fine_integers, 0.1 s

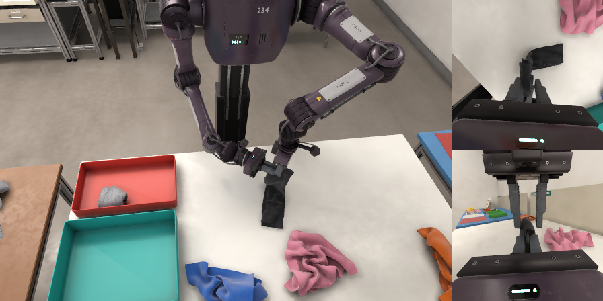R 428 93 978, 57 82 5, 81 -58 7, 8. L 431 95 1008, 0 1 -100, 82 -58 0, 30. Base. Camera 991 -198 1873, -60 10 -79, 13 99 3
42848,9339,97809,-15847,-8939,-17241,812,43142,9543,100790,-27840,-14461,-49,2987,0,0,0

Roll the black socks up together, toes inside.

42844,9343,97819,-15842,-8933,-17252,692,43338,9691,101262,-27908,-14495,139,2987,0,-16,1
